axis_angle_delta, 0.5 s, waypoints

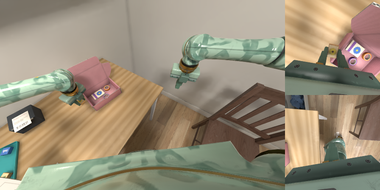R 428 -227 211, 1 0 -100, -39 -92 0, 0. L 458 328 107, 9 18 -98, 87 -50 -1, 29. Base. Head -6 57. Camera 136 -8 602, 55 -6 -83, -11 -99 0

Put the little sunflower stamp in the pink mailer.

right position: 0.0 0.0 0.0; rotation: 0.96 0.28 -0.06 0.1; gripper: 0.0
left position: 11.5 -13.7 -1.6; rotation: 0.00 -0.01 -1.00 20.2; gripper: 1.9
base: 0.0 0.0 0.0
